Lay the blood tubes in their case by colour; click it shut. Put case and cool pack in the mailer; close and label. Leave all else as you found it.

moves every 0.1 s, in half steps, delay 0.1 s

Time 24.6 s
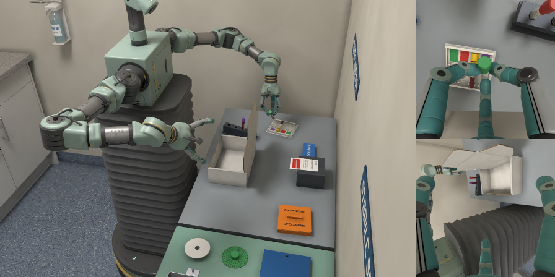C535 R477710554552558563439577481142t500418647i571541647m429541647e376670511 L562769684502598479402498483017t500512645i512491643m480489646e512698751

L586508459579514474500
L574512461579512474500
L557516468575508477500
L540518475567506478500
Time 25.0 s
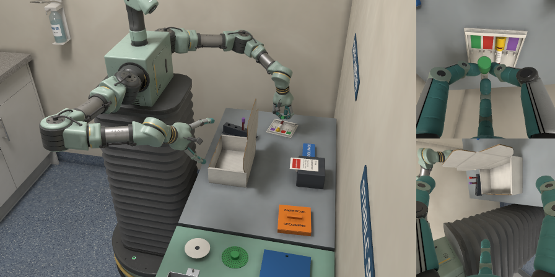C535 R477710554552557563439577481142t500418647i571541647m429541647e376670511 L576771679514597519401516493017t500512645i512491643m480489646e526693725

L524516486554502482500
L511512494538502485500
L504508499
L500504502511500496500
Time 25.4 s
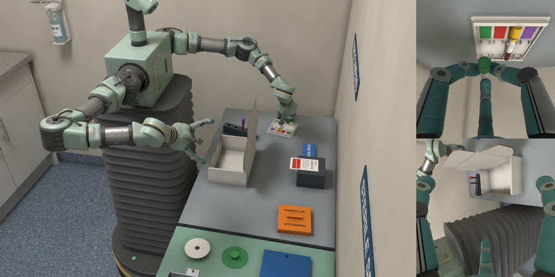C535 R477710554552557563439577481142t500418647i571541647m429541647e376670511 L581773677523586545403526500017t500512645i512491643m480489646e529692704

hold
L498500500502500500500
L496498501
hold
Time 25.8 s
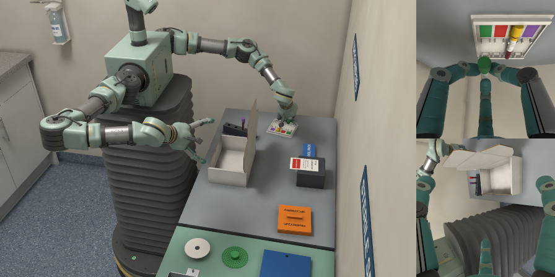C535 R477710554552557563439577481142t500418647i571541647m429541647e376670511 L581773677524585548404526501017t500512645i512491643m480489646e529693701

hold
L499516504502500498500
L499536506504500497500
L497558507506500497500e491538471
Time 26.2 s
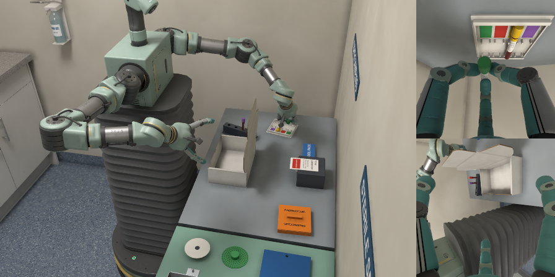C535 R477710554552557563439577481142t500418647i571541647m429541647e376670511 L581774677524584548404527501017t500512645i512491643m480489646e529693701

L497566507506500497500e490544465
L497562507506502497500
L499550506
L499536506
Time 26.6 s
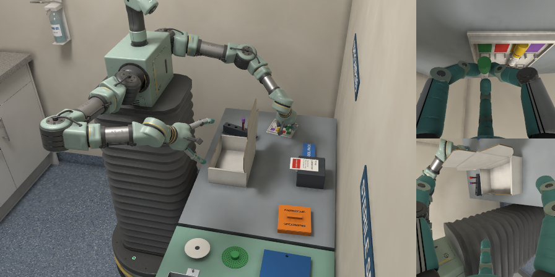C535 R477710554552557563439577481142t500418647i571541647m429541647e376670511 L581784678525582551404528502017t500512645i512491643m480489646e528699696

L501526508
L502518510
L502512510
L501504508
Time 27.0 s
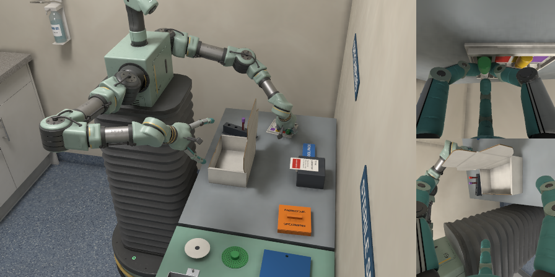C535 R477710554552557563439577481142t500418647i571541647m429541647e376670511 L582789679526582551404528503017t500512645i512491643m480489646e527703695

hold
hold
hold
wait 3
L499498504
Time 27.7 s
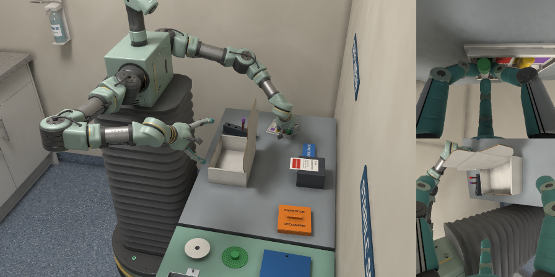C535 R477710554552557563439577481142t500418647i571541647m429541647e376670511 L582789679526582551404529503017t500512645i511491643m480489646e527704695

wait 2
L499496506t500497499i497503498
L499492506t500501500i499500500
L499484506t500502500i501499500m499499500
L499474504t500503500i503499500m497498500
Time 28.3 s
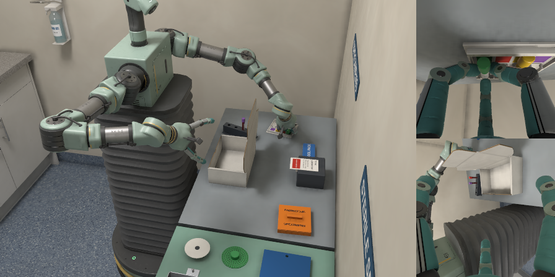C535 R477710554552557563439577481142t500418647i571541647m429541647e376670511 L582789680526582551404529503018t500513646i511490643m480489646e527704695

L498462502t500503500i503499500
L496454499t500502500m499500500
L495450495t500506500i503499502m502501500
L493454493t500506500i503500502
